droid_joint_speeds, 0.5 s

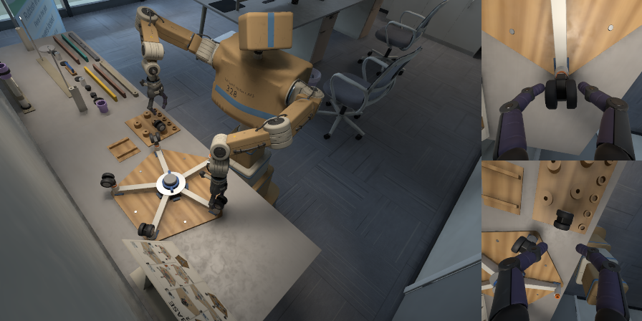R joints 134 57 -128 129 -76 16 -29, 302 -363 188, 0 0 -100, -100 -9 0, 46, tips 0 -31 146, 0 31 147. L joints 100 7 -116 64 -71 17 157, 483 171 106, 2 1 -100, -99 -16 -2, 54, tips 0 35 146, 0 -36 147. Torso joints 502. Base. Camera 943 523 1067, -56 -32 -76, -59 80 9

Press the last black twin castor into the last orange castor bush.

[-0.02, 0.02, 0.02, 0.00, -0.02, -0.01, 0.40, 0.42, 0.000, -0.028, 0.000, 0.000, 0.028, 0.000, 0.17, 0.08, 0.00, 0.20, -0.05, 0.08, 0.01, 0.46, 0.000, 0.003, 0.000, 0.000, 0.001, 0.000, 0.002, 0.000, 0.000, 0.000]
